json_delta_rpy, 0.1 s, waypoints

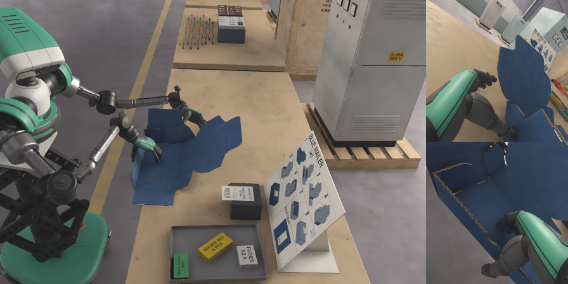R 496 -41 22, -10 1 -100, 95 29 -9, 80, tips 15 -1 124, 22 94 125, 4 94 125, -13 95 122, -28 96 107. L 694 152 58, 0 -96 -27, -100 -2 4, 96, tips 15 12 123, 21 -106 124, 4 -106 126, -13 -106 121, -27 -101 104. Base. Camera 744 -1351 1012, 2 83 -56, 100 0 4

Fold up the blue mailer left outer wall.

{"right": {"position": {"x": -1.7, "y": 0.0, "z": -16.3}, "rotation": {"roll": -0.4, "pitch": 2.6, "yaw": -0.3}, "grip": 0.86, "thumb": {"thumb_x": -0.2, "thumb_y": 0.5, "thumb_z": 0.1}, "index": {"index_x": 0.1, "index_y": 0.1, "index_z": 0.0}, "middle": {"middle_x": 1.8, "middle_y": 5.5, "middle_z": 2.1}, "ring": {"ring_x": 0.0, "ring_y": 0.2, "ring_z": 0.0}, "little": {"little_x": 0.1, "little_y": 0.1, "little_z": 0.0}}, "left": {"position": {"x": 4.4, "y": -3.6, "z": -4.5}, "rotation": {"roll": 0.4, "pitch": 1.6, "yaw": -3.0}, "thumb": {"thumb_x": 2.8, "thumb_y": -4.5, "thumb_z": 1.8}, "index": {"index_x": -0.1, "index_y": 0.1, "index_z": 0.3}, "middle": {"middle_x": 0.1, "middle_y": -0.2, "middle_z": 0.0}, "ring": {"ring_x": 0.1, "ring_y": -0.2, "ring_z": -0.1}, "little": {"little_x": -0.6, "little_y": -3.0, "little_z": -1.9}}, "base": {"forward": 0.1, "left": 0.0, "turn_left": 0.0}}
